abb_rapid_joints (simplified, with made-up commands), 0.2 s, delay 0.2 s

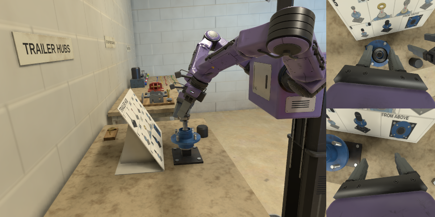R joints 129 25 47 116 76 49 51, 499 -55 124, 39 17 -91, 40 -92 0, 77. L joints 136 45 53 127 69 65 44, 484 119 201, 47 -14 -87, -31 -95 -2, 46. Torso joints 765. Base. Camera 511 990 461, 6 -96 -26, -100 -4 -7
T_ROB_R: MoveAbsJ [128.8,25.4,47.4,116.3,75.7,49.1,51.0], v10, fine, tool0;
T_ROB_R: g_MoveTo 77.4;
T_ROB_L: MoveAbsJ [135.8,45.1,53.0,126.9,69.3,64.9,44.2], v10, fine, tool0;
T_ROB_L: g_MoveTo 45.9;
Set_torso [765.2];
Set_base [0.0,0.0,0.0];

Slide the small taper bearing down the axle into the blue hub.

T_ROB_R: MoveAbsJ [128.9,25.5,47.4,116.4,75.6,49.1,51.1], v10, fine, tool0;
T_ROB_L: MoveAbsJ [130.9,44.4,49.6,129.0,59.4,60.2,52.8], v150, fine, tool0;
T_ROB_L: g_MoveTo 33.8;
Set_base [-0.1,0.0,0.0];
